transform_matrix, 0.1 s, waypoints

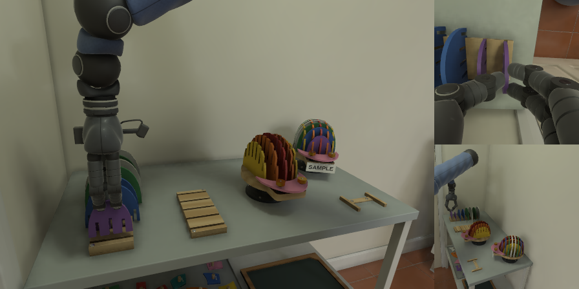R 740 212 925, -4 2 -100, -87 50 4, 0, tips 0 -12 176, 15 10 178, -15 11 177. Camera 266 432 1216, 62 -72 -32, -75 -66 5
matrix: -0.496 -0.868 -0.035 0.740 -0.868 0.495 0.024 0.212 -0.004 0.043 -0.999 0.925; gripper: 0.000; thumb: 0.000 -0.012 0.176; index: 0.015 0.010 0.178; middle: -0.015 0.011 0.177

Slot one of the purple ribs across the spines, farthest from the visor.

matrix: -0.495 -0.868 -0.036 0.741 -0.869 0.495 0.024 0.213 -0.003 0.043 -0.999 0.924; gripper: 0.001; thumb: 0.000 0.008 0.165; index: 0.015 -0.007 0.170; middle: -0.015 -0.005 0.170
